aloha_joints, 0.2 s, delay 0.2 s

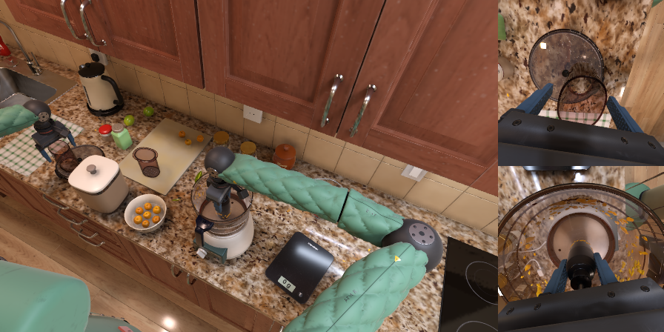R joints 90 31 -94 121 -92 86 1, 602 12 228, 1 0 -100, -100 1 -1, 46. L joints 71 91 -87 100 87 -75 -90, 578 758 114, -2 1 -100, -99 16 2, 100. Torso joints 833. Camera 150 -266 1092, 57 24 -79, 43 -90 3
[1.238, 1.596, -1.516, 1.737, 1.519, -1.312, -1.578, 0.91, 1.577, 0.546, -1.642, 2.112, -1.614, 1.504, 0.011, 0.42, 0.833]

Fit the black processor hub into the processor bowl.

[1.208, 1.587, -1.531, 1.728, 1.510, -1.266, -1.575, 0.91, 1.578, 0.546, -1.643, 2.115, -1.620, 1.504, 0.014, 0.33, 0.833]
